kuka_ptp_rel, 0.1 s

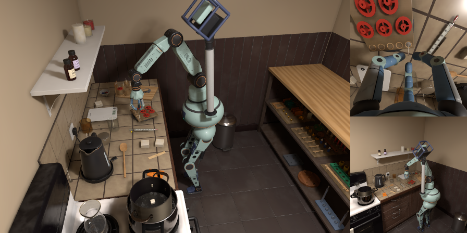R joints -20 19 108 -2 49 -56, 435 154 1041, 1 0 -100, 22 98 0, 19, tips 0 -17 146, 15 9 147, -15 9 146. Torso joints 315. Base. Camera 328 1704 2034, -8 -81 -57, -99 11 -2

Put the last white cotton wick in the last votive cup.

PTP_REL {A1 0.05, A2 0.31, A3 0.32, A4 -0.01, A5 -0.62, A6 -0.03}
GRIP(19.1)
